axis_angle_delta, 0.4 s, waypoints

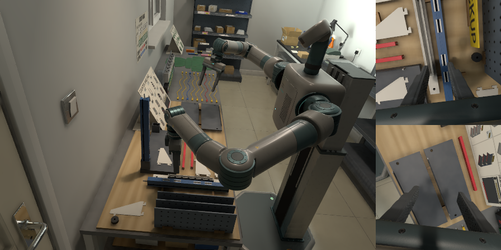R 459 -399 256, 20 5 -98, 85 -50 15, 84. L 601 210 122, -7 0 -100, 2 100 0, 41. Base. Camera 587 1045 861, -2 -85 -53, -100 -2 7

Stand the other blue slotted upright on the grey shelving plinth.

right position: 0.0 0.0 0.0; rotation: -0.37 0.43 0.82 0.5
left position: -1.8 1.5 -1.6; rotation: 0.03 1.00 0.01 20.1
base: 0.0 0.0 0.0
